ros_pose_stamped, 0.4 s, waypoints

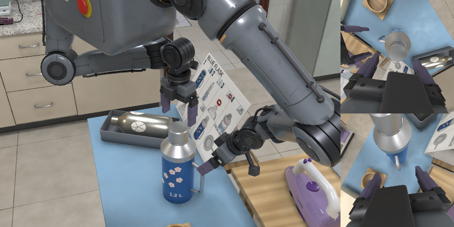R 211 -153 228, -11 57 -82, 98 18 -1, 94. L 190 -25 343, 0 -1 -100, -11 99 -1, 94. Base. Camera -444 -719 1030, 53 61 -59, 75 -66 -1
right_pose: {position: {x: 0.2113, y: -0.1531, z: 0.2280}, orientation: {x: -0.610, y: -0.732, z: -0.192, w: 0.236}}
right_gripper: {position: 0.0940}
left_pose: {position: {x: 0.1897, y: -0.0254, z: 0.3430}, orientation: {x: -0.054, y: 0.999, z: -0.004, w: 0.002}}
left_gripper: {position: 0.0940}
base: {forward: 0.0000, left: 0.0000, turn_left: 0.000}

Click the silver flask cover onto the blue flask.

right_pose: {position: {x: 0.2153, y: -0.1698, z: 0.2540}, orientation: {x: -0.612, y: -0.731, z: -0.191, w: 0.236}}
left_pose: {position: {x: 0.1897, y: -0.0254, z: 0.3750}, orientation: {x: -0.049, y: 0.999, z: -0.002, w: 0.002}}
base: {forward: 0.0001, left: -0.0001, turn_left: 0.001}
